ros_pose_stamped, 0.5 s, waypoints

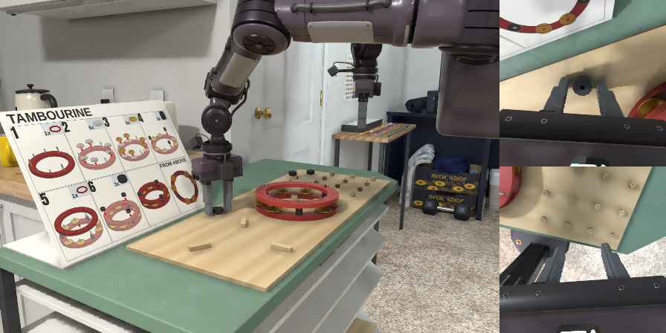R 379 -289 195, 0 0 -100, 32 -95 0, 51. L 585 120 24, 0 0 -100, -40 -92 0, 40. Base. Camera 24 887 334, 51 -83 -22, -85 -52 0
right_pose: {position: {x: 0.3789, y: -0.2894, z: 0.1951}, orientation: {x: -0.987, y: -0.162, z: 0.000, w: 0.001}}
right_gripper: {position: 0.0510}
left_pose: {position: {x: 0.5847, y: 0.1197, z: 0.0244}, orientation: {x: 0.979, y: -0.206, z: 0.000, w: 0.001}}
left_gripper: {position: 0.0398}
base: {forward: 0.0000, left: 0.0000, turn_left: 0.000}

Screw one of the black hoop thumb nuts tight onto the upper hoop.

right_pose: {position: {x: 0.3788, y: -0.2885, z: 0.1955}, orientation: {x: -0.987, y: -0.162, z: -0.002, w: 0.001}}
left_pose: {position: {x: 0.5851, y: 0.1200, z: 0.0254}, orientation: {x: 0.979, y: -0.206, z: 0.000, w: 0.001}}
left_gripper: {position: 0.0168}
base: {forward: -0.0001, left: -0.0004, turn_left: 0.000}
